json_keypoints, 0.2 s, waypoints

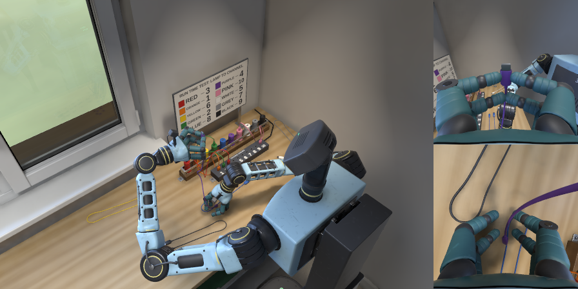R 428 85 32, 19 41 -89, 93 23 30, 21, tips 18 -19 131, 19 18 131, -19 18 131, -19 -19 131. L 417 107 463, -17 -99 0, -99 17 1, 10, tips 19 13 108, 19 -13 108, -19 -7 108, -19 7 109. Base. Camera -286 624 1294, 56 -44 -70, -64 -77 -2
{"right": {"points": [405.5, 36.0, 139.1, 409.1, 80.2, 25.8, 446.9, 89.5, 38.0], "thumb": [18.4, -18.5, 131.0], "index": [18.6, 18.5, 131.0], "middle": [-18.6, 18.4, 130.8], "ring": [-18.6, -18.5, 130.7]}, "left": {"points": [436.7, 225.1, 462.1, 401.9, 109.2, 462.6, 431.8, 104.2, 462.5], "thumb": [18.6, 13.5, 108.2], "index": [18.6, -13.1, 107.9], "middle": [-18.6, -6.9, 108.5], "ring": [-18.6, 6.6, 108.6]}, "base": [0.0, 0.0, 0.000]}

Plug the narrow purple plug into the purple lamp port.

{"right": {"points": [369.6, 26.8, 123.6, 410.1, 82.0, 23.1, 443.8, 81.5, 44.3], "thumb": [18.3, -18.1, 130.9], "index": [18.6, 18.1, 130.9]}, "left": {"points": [437.6, 224.9, 463.6, 406.9, 108.5, 462.6, 426.5, 105.0, 462.6], "thumb": [18.6, 12.2, 107.5], "index": [18.6, -10.9, 106.9], "middle": [-18.6, -3.5, 106.4], "ring": [-18.6, 3.1, 106.5]}, "base": [0.4, 0.4, 0.001]}
